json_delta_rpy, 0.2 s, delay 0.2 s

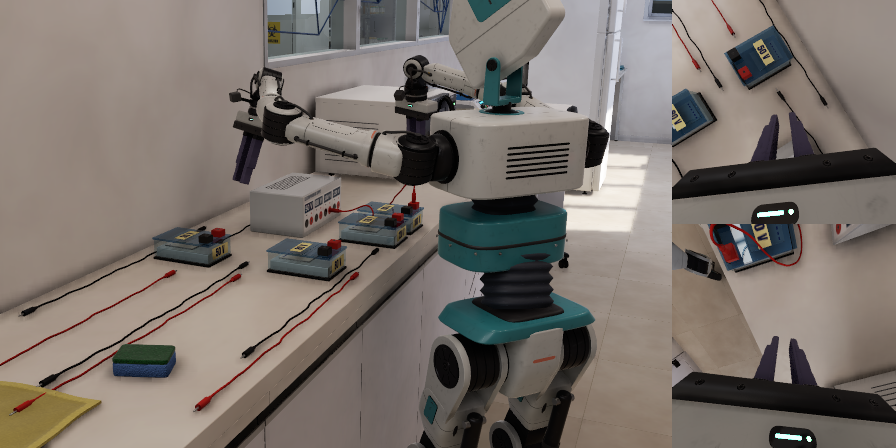R 623 -121 1095, 9 -9 -99, 96 27 6, 20. L 543 455 1087, -3 32 -95, 95 29 7, 20. Base. Camera -1414 1146 1538, 86 -43 -27, -44 -90 1

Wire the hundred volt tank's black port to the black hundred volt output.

{"right": {"position": {"x": 1.6, "y": -16.5, "z": -2.9}, "rotation": {"roll": -5.0, "pitch": -0.5, "yaw": 1.4}}, "left": {"position": {"x": -5.4, "y": 20.9, "z": -30.8}, "rotation": {"roll": 0.5, "pitch": 1.6, "yaw": 7.7}}}
